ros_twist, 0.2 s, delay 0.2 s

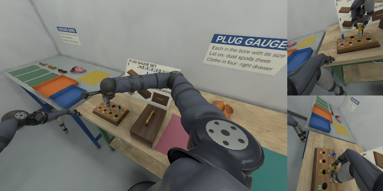R 567 -162 1017, 1 4 -100, 98 -20 0, 3, tips 15 33 124, 16 58 125, 7 45 63, -10 43 56, -22 42 51. L 638 48 944, -24 -23 -94, -62 78 -3, 96, tips 15 12 123, 21 -106 124, 4 -106 125, -13 -107 122, -28 -104 102. Base. Head -41 41. Camera 114 -56 1452, 56 -50 -66, -66 -75 0

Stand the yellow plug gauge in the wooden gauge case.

right_twist: {linear: {x: 0.004, y: 0.005, z: -0.017}, angular: {x: 0.00, y: 0.00, z: 0.00}}
right_gripper: {position: 0.000}
right_thumb: {thumb_x: 0.000, thumb_y: 0.000, thumb_z: 0.000}
right_index: {index_x: 0.000, index_y: 0.000, index_z: 0.000}
right_middle: {middle_x: 0.000, middle_y: 0.000, middle_z: 0.000}
right_ring: {ring_x: 0.000, ring_y: 0.000, ring_z: 0.000}
right_little: {little_x: 0.000, little_y: 0.000, little_z: 0.000}
left_twist: {linear: {x: 0.000, y: 0.000, z: 0.000}, angular: {x: 0.00, y: 0.00, z: 0.00}}
left_gripper: {position: 0.096}
left_thumb: {thumb_x: 0.000, thumb_y: 0.000, thumb_z: 0.000}
left_index: {index_x: 0.000, index_y: 0.000, index_z: 0.000}
left_middle: {middle_x: 0.000, middle_y: 0.000, middle_z: 0.000}
left_ring: {ring_x: 0.000, ring_y: 0.000, ring_z: 0.000}
left_little: {little_x: 0.000, little_y: 0.000, little_z: 0.000}
cmd_vel: {linear: {x: 0.000, y: 0.000}, angular: {z: 0.00}}
head: {pan: 0.00, tilt: 0.00}
